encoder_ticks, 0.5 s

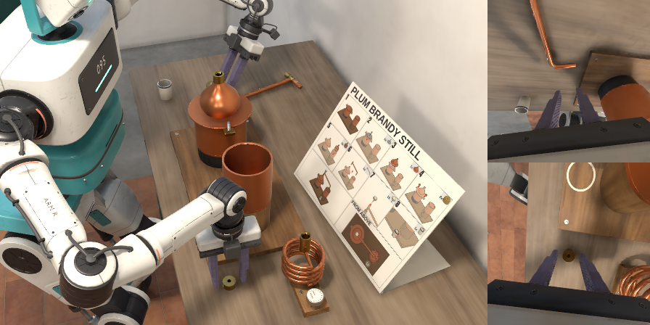R joints 69 45 -84 102 -106 84 -58, 446 -210 27, -1 -1 -100, 91 42 -1, 52. L joints 89 78 -103 91 -67 94 -128, 324 411 104, -37 -32 -87, 65 -76 0, 35. Torso joints 302. Base. Camera 601 -937 1053, -12 73 -67, 99 15 -1
2831,2560,1089,3203,837,3007,1386,52,3065,2940,874,3087,1287,3119,588,35,302,0,0,2048

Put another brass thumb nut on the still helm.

2820,2556,1081,3197,824,2992,1387,12,3064,2940,874,3087,1287,3118,588,35,302,0,0,2048
